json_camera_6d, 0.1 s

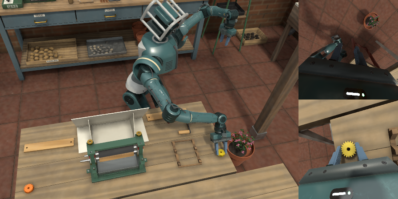R 425 309 1585, 10 97 22, -97 14 -20, 42. L 520 -400 1868, -5 68 73, 56 62 -54, 38. Base. Camera 1372, 5 -69 -73
{"right": {"position": [0.425, 0.309, 1.585], "rotation": [0.224, 0.195, -0.955, -0.970, 0.145, -0.198], "gripper": 0.042}, "left": {"position": [0.520, -0.400, 1.868], "rotation": [0.826, -0.382, 0.415, 0.561, 0.623, -0.545], "gripper": 0.038}, "base": [0.000, 0.000, 0.000]}

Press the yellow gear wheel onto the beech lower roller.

{"right": {"position": [0.427, 0.277, 1.551], "rotation": [0.224, 0.196, -0.955, -0.970, 0.144, -0.198], "gripper": 0.032}, "left": {"position": [0.519, -0.400, 1.868], "rotation": [0.826, -0.382, 0.415, 0.561, 0.623, -0.545], "gripper": 0.038}, "base": [0.000, 0.000, 0.000]}
